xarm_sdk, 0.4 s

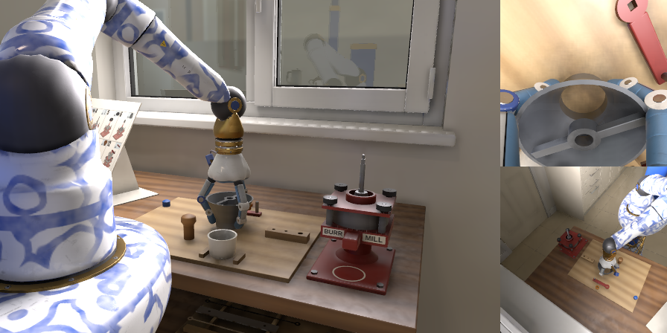R 528 16 31, 0 0 -100, 45 -89 0, 57, tips 0 -37 146, 31 18 146, -32 18 146. Camera -244 -387 352, 89 41 -23, 42 -91 0
arm.set_servo_cartesian([528.5, 16.2, 30.9, 179.8, 0.0, 26.8])
arm.set_gripper_position(341)
arm.move_thumb(0.0, -37.2, 146.0)
arm.move_index(31.5, 17.6, 145.5)
arm.move_middle(-31.6, 17.7, 145.5)

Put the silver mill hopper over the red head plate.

arm.set_servo_cartesian([523.7, -35.2, 93.6, 180.2, -0.1, 15.5])
arm.set_gripper_position(251)
arm.move_thumb(0.0, -23.2, 142.0)
arm.move_index(11.4, 8.6, 139.5)
arm.move_middle(-11.5, 7.7, 139.5)
